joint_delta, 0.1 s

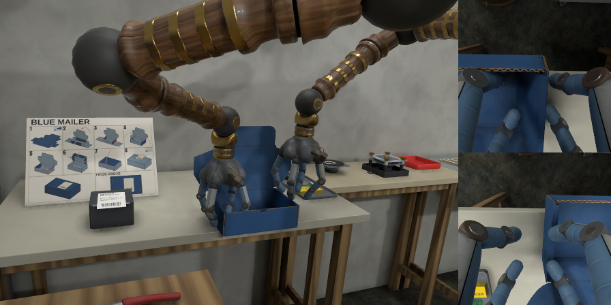R joints 25 98 -125 113 81 -52 53, 566 -57 91, 3 4 -100, 81 58 5, 61, tips 0 -40 179, 41 0 179, 0 41 179, -41 0 179. L joints 47 77 -113 107 70 -72 11, 601 191 37, 0 0 -100, -58 82 0, 68, tips 0 42 179, 44 -1 179, 1 -46 179, -33 0 179. Torso joints 451. Base. Camera -192 643 457, 84 -49 -24, -50 -87 5

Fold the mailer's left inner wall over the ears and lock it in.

R493498495498491496511499t500500500i511502504m500500500r500500500 L500499499498498501499499t500500499i499501500m499501500r506500500 B500500500
